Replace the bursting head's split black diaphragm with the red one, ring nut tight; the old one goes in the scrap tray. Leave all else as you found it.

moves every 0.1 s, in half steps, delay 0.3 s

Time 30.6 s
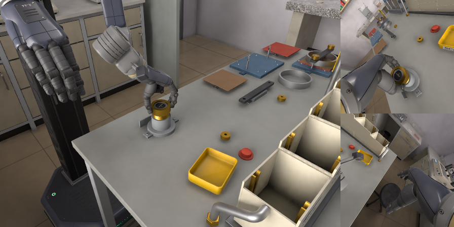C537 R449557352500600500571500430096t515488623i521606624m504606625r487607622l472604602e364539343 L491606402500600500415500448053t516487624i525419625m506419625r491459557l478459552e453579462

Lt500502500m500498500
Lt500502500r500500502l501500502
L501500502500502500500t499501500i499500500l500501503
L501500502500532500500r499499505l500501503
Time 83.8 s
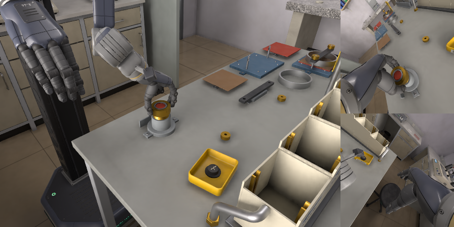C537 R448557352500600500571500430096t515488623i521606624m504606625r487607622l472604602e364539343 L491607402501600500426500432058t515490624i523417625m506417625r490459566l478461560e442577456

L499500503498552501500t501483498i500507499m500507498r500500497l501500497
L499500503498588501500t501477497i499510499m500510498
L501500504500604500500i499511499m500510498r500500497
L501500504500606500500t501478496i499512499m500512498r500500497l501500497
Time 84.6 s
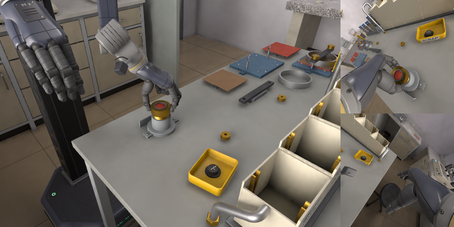C537 R448556352500600500571500430096t515488623i521606624m504606625r487607622l472604602e364539343 L491607402500600500400500507052t516487624i524420625m506419625r491460562l479461556e443582473

L499500503500596500500t500477496r500499497l500499498
L501500502500594500500
L501500502500594500500
L499500503500596500500r500499499l500499499
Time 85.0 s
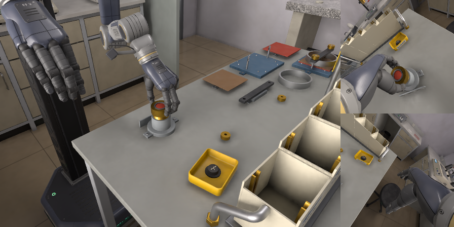C537 R449557352500600500571500430096t515488623i521606624m504606625r487607622l472604602e364539343 L491607402500600501440499580052t516486624i524420625m506419625r490460558l479461553e442583488

L499500503498600501500
L501500502498604501500
L501500502500588500500t500486498i499507499m500507499e540484423
L498498501500544500500t500498500i500501500m500501500
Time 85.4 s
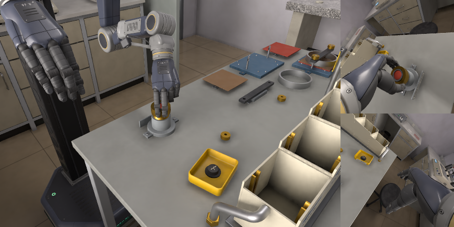C537 R448557352500600500571500430096t515488623i521606624m504606625r487607622l472604602e364539343 L491607402500600500499500600052t515486624i524420625m506419625r490459557l479459552e443583482

L498498501t500501500i500499500m500499500
Lt499502500i500497500m500497500
Lt499503500i500496500m500496500
L499500503
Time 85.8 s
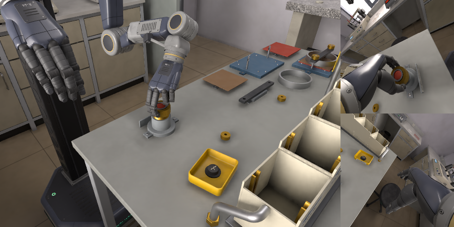C537 R449557352500600500571500430096t515488623i521606624m504606625r487607622l472604602e364539343 L491607402500600499546501589054t516488625i524419625m506419625r490458557l478459551e450581469

Lt500502500
Lt500501500r500500503l500501504
L499500503500496500500r500501503l500501503
L499500503500462500500r500501507l500501506
L499500503502422499500
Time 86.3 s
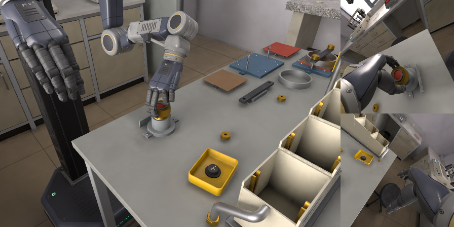C537 R448557352500600500571500430096t515488623i521606624m504606625r487607622l472604602e364539343 L491607402500600500546500589061t515491625i524415625m506415625r490458557l478459552e450581469

L499498503500404500500l501501504
L499498503499402498500r500500502l500500502
L499498503499404498500m501500500r500500502
L500498500498406501500l500500501
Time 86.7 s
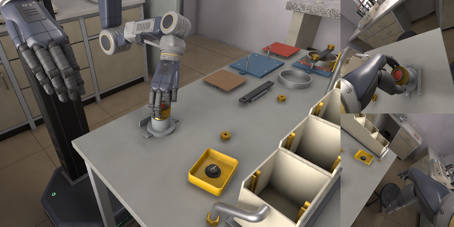C537 R449557352500600500571500430096t515488623i521606624m504606625r487607622l472604602e364539343 L491607402500600501509499600061t515492625i524415625m506415625r490460564l478461558e444582480

L500500500498406501500
L498500501500404500500
L498498501500402500500
L501498502500398500500
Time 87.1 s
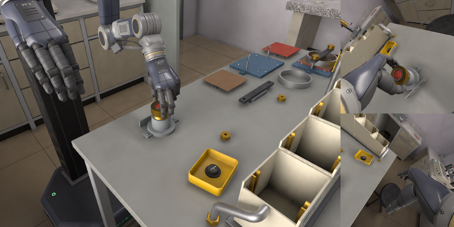C537 R448556352500600500571500430096t515488623i521606624m504606625r487607622l472604602e364539343 L491607402500600500440500580061t515492625i524415625m507415625r490460566l478461559e442583488

L501500502500396500500
L501500502500394500500
L501498502502392499500e493478394
L501498502503392501500
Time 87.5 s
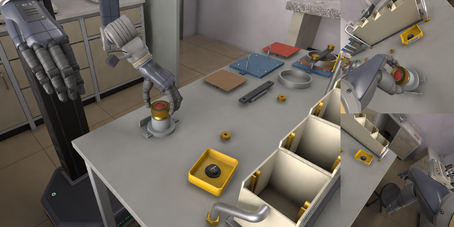C537 R448557352500600500571500430096t515488623i521606624m504606625r487607622l472604602e364539343 L491607402500600499402500518061t515492625i524415625m507415625r490460566l478461560e443582477

L497500503501402502500t500495500i500505500m500505500
L500498504500436500500
L500498504500474500500i500505500m500505500
L500500504501498502500t500501500i499500500m500501500
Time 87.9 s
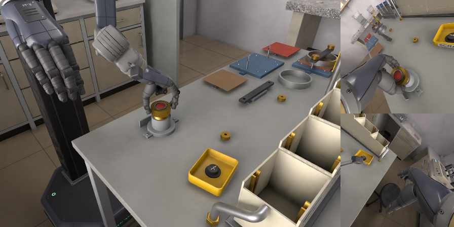C537 R448557352500600500571500430096t515488623i521606624m504606625r487607622l472604602e364539343 L491607402500600500414500450061t515492625i524415625m507415625r490460566l478461560e442578460

L499500503501518502500t500492499i499504499m499504499r500500499l501500499
L501500502500556500500t501483498i499508499m499507498r500500497l501500497
L501500502498590501500t501477497i499511499m500510498
L499498503498606501500r500500497
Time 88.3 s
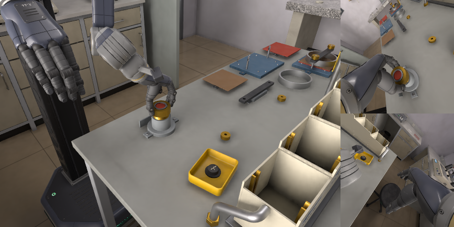C537 R448557352500600500571500430096t515488623i521606624m504606625r487607622l472604602e364539343 L491607402500600500431500427055t515489625i524419626m507418626r490460566l478461560e443575453

L499500503500608500500t501477496i499512499m500511498r500500497l501500497
L501500502500606500500t500478496m500512498
L501500502500604500500r500500497
L499500503500602500500r500500497l500500498
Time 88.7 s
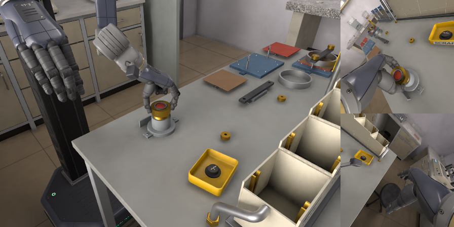C537 R448556352500600500571500430096t515488623i521606624m504606625r487607622l472604602e364539343 L491607402500600500401500488052t516486625i523420625m506419625r490460563l479461557e443582474

L499500503498598501500
L499500503498596501500
L499500503500594500500r499499498l500499498
L499500503500594500500
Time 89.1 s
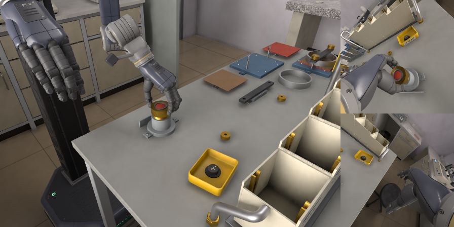C537 R448557352500600500571500430096t515488623i521606624m504606625r487607622l472604602e364539343 L491607402500600501421499562052t515487624i524420625m506420625r491460559l479461554e442583488

L499500503500596500500
L501500502500600500500
L501500502500604500500r500498499l500499499e540488411
L501498502500584500500t500487499i500506500m500506499r500499500l500499500
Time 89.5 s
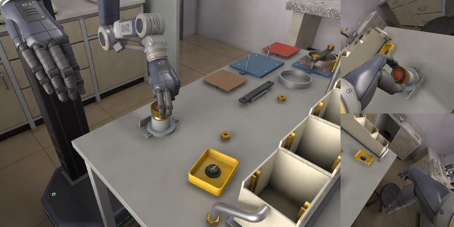C537 R448557352500600500571500430096t515488623i521606624m504606625r487607622l472604602e364539343 L491607402500600500472500596052t515487624i524420625m506420625r490459557l479460552e442583485

L499498503500540500500t500499500i500501500m500501500r500501500l500500501
L499498503500508500500t500501500i500499500m500498500l500501501
Lt499502500i499497500m500497500r500501500
Lt499503500i500496500m500496500
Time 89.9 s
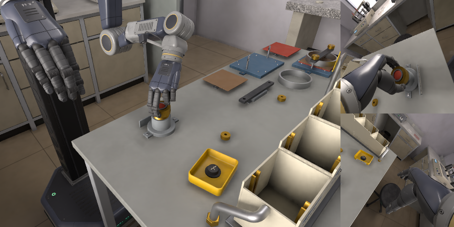C537 R448557352500600500571500430096t515488623i521606624m504606625r487607622l472604602e364539343 L491607402500600500542500591052t516487624i524420626m506420625r490458556l478459551e449581470

Li500497500
Lr500500501l501500501
L498500501500480500500r500500502l501501502
L499500503500438500500r500499505l501501505
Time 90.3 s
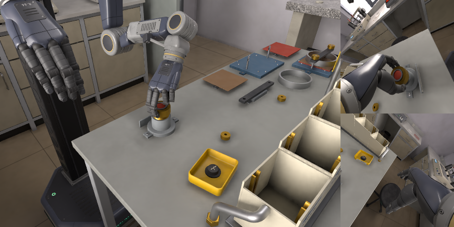C537 R448556352500600500571500430096t515488623i521606624m504606625r487607622l472604602e364539343 L491607402500600500545500589060t515491625i524416626m506415626r490460557l478460552e450581469

L499500503500408500500r500500504
L499500503500402500500
L499500503500404500500r500500502l500500502
L500498500499406498500r500500502l500500502
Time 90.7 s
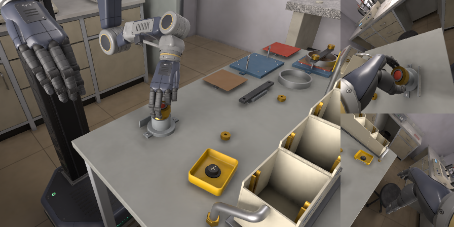C537 R449557352500600500571500430096t515488623i521606624m504606625r487607622l472604602e364539343 L491607402500600500506500600061t515491625i524415626m506415626r490459561l479461556e444582478

L500498500499406498500r500500502
L498500501498406501500r500500502l500500502
L499500503498404501500r500500502
L501498502500400500500
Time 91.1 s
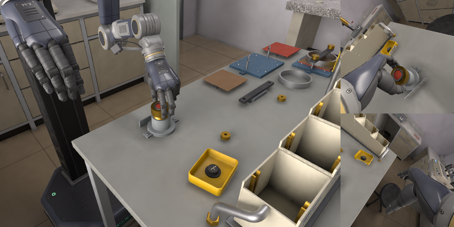C537 R448556352500600500571500430096t515488623i521606624m504606625r487607622l472604602e364539343 L491607402500600501446500584061t515491625i524415626m506415626r490459563l479461558e442583487

L501498502500396500500
L501500502502394499500
L501500502502394499500
L501498502500392500500e490474393
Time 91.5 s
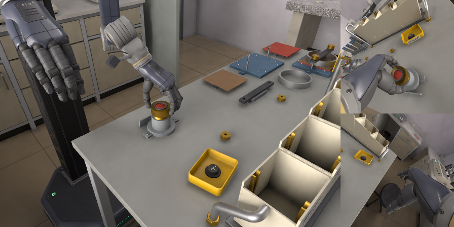C537 R448556352500600500571500430096t515488623i521606624m504606625r487607622l472604602e364539343 L491607402500600499403500526061t515491625i524415626m506415626r490459566l478461560e443583483

L499498503501394502500t500499500i500501500m500502500
L496498501501422502500t500491500i500510500m500510500
L499498503500460500500t500489500i500511500m500512500
L500500504500490500500t500489500i500508500m500505500
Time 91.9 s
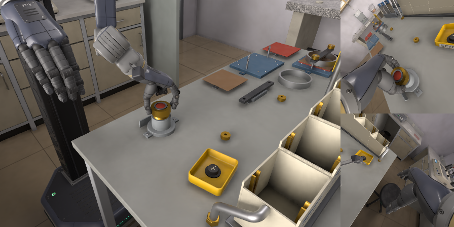C537 R448557352500600500571500430096t515488623i521606624m504606625r487607622l472604602e364539343 L491607402500600499415500448061t515491625i524415626m506415626r490459566l478461560e443579463

L500500504501508502500t501490499i499504499m500505498l501500499
L499500503501538502500t502473495i498512498m500512496r500500497l501499498
L499500503498572501500t503458487i498520496m500520493l501500497
L499500503498590501500t502456486i498522496m499521494r500500497
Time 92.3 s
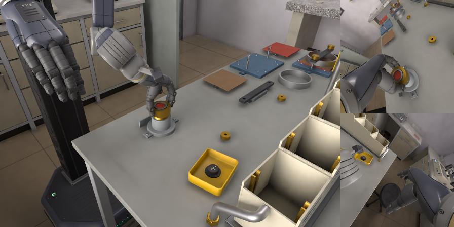C537 R449557352500600500571500430096t515488623i521606624m504606625r487607622l472604602e364539343 L491607402500600500430500428053t516488625i524420626m506419626r490459566l478461560e442575453

L500500504500594500500t502456485i498524495m499524493r500500497l501500497
L501500504500596500500r500500497
L501500502500596500500l501500498
L501500502500594500500t502456485r500500497l500500498
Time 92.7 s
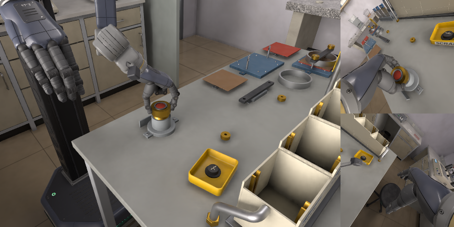C537 R448556352500600500571500430096t515488623i521606624m504606625r487607622l472604602e364539343 L491607402500600500402500482051t517486625i524420626m505420625r490460562l479461556e443581469

L500500504498594501500
L500500504498594501500
L501500502500592500500r500499498l500499498
L501500502500590500500
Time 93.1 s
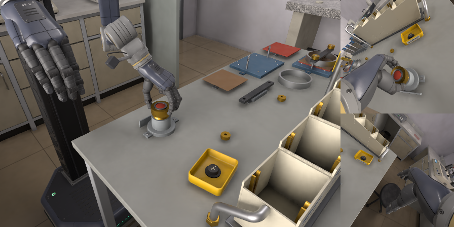C537 R448557352500600500571500430096t515488623i521606624m504606625r487607622l472604602e364539343 L491607402500600500415499552050t516486625i524420626m505420625r490460559l479461554e443583486

L501500504498590501500
L501500502500592500500t502456485m501523493r499499499l500499499
L501500502500594500500
L499500503498574501500
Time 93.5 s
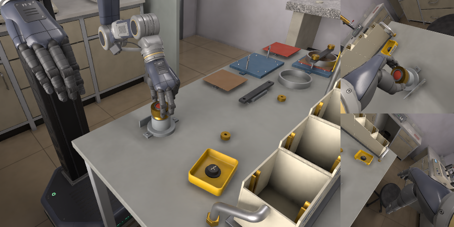C537 R448556352500600500571500430096t515488623i521606624m504606625r487607622l472604602e364539343 L491607402500600500467500595050t517486625i524420626m505420625r491459557l479460552e442583486

L499500503498538501500t497456485r500499499l500499499
Lt491456485m501520494
hold
Lt488456485r500499500
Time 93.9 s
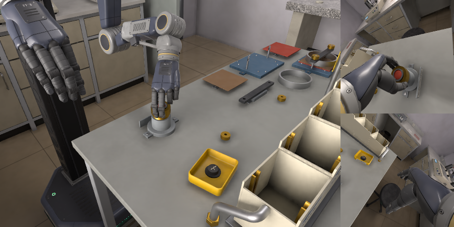C537 R449557352500600500571500430096t515488623i521606624m504606625r487607622l472604602e364539343 L491608402500600499516501599049t525485624i523420626m505422625r490458556l478459551e446582477

L497500503500502500500t495477495i499513498m501511497
L497500503500500500500t501500500i500500501m500501500r500501500
L499500503502498499500t501502500i500498500m500499500r500501500
L499500503502494499500t500503500i500497500m500498500
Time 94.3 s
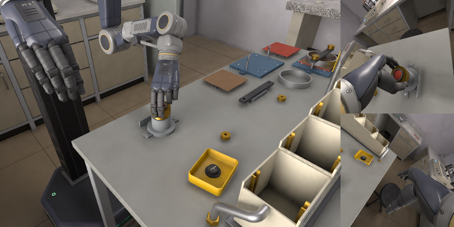C537 R448557352500600500571500430096t515488623i521606624m504606625r487607622l472604602e364539343 L491608402500600499516501599049t524485624i523420626m505422625r490457556l478458550e446582476

L499500503500492500500t500503500i500497500m500497500
L499498503498490501500t498508500i500493500m501493500r500501502l500501501
L499486503500486500500t494510500i500490500m501489500r500501504l500501503
L499466503500476500500t493512500i500488500m501487500l501502506
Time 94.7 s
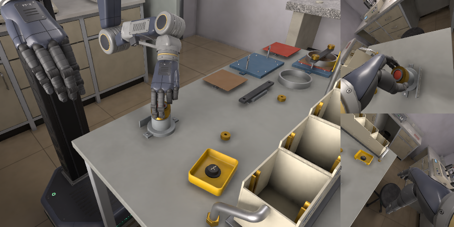C537 R448557352500600500571500430096t515488623i521606624m504606625r487607622l472604602e364539343 L491608402500600500512500599055t525488624i524417626m504419625r490458556l478458550e446582477

L498444505500470500500t493507500i500494500m501493500r500501506l500501504
L495430510500468500500r500501505
L489424521500468500500t497500500r500500504l500500502
L480428537500468500500r500500502
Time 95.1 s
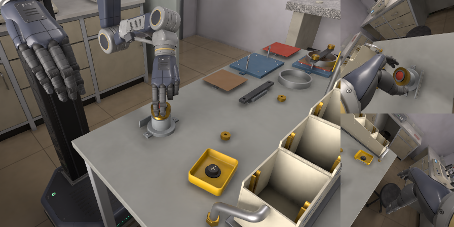C537 R448557352500600500571500430096t515488623i521606624m504606625r487607622l472604602e364539343 L491603403500600500497500600079t519500625i524405626m505407626r490459560l478460555e445583479

L475438543500470500500r500500502
L478452540500470500500l500500502
L484470531500470500500
L489482521500474500500
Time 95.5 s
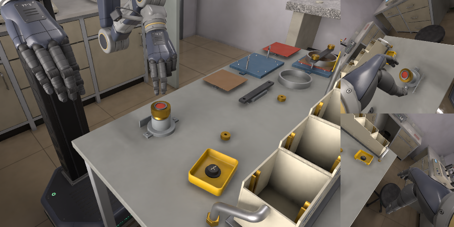C537 R448557352500600500571500430096t515488623i521606624m504606625r487607622l472604602e364539343 L487585409500600499471501596080t515501625i524405626m506406626r490460565l478460557e444583481

L494490513501480502500l501501501
L496494508503490501500
L497496503502496499500
hold
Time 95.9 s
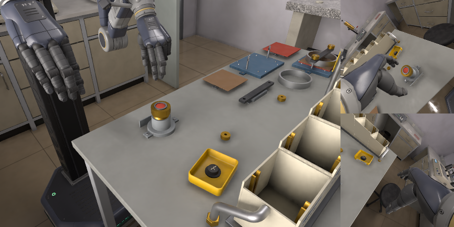C537 R448557352500600500571500430096t515488623i521606624m504606625r487607622l472604602e364539343 L485581414500600499454501589080t515501625i524405626m506406626r490460566l478460559e443583484

hold
hold
hold
hold
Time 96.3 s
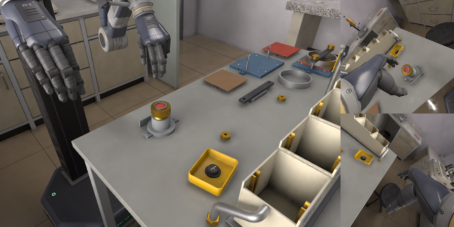C537 R448557352500600500571500430096t515488623i521606624m504606625r487607622l472604602e364539343 L484580414500600500451500587080t515501625i524405626m506406626r490460566l479461559e443583483

hold
hold
hold
hold
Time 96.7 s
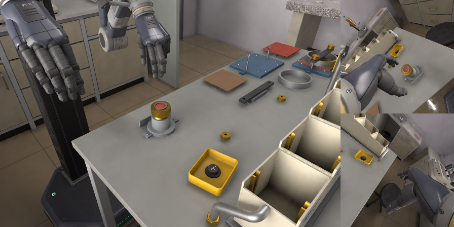C537 R448557352500600500571500430096t515488623i521606624m504606625r487607622l472604602e364539343 L484580414500600500451500587080t515501625i524405626m506406626r490460566l479461559e443583483

hold
hold
hold
hold
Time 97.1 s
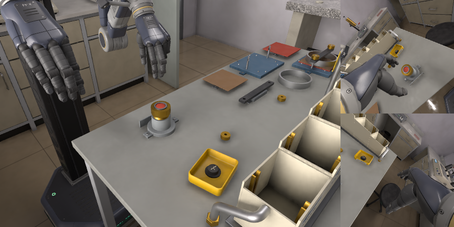C537 R448557352500600500571500430096t515488623i521606624m504606625r487607622l472604602e364539343 L484580414500600500451500587080t515501625i524405626m506406626r490460566l479461559e443583483

done
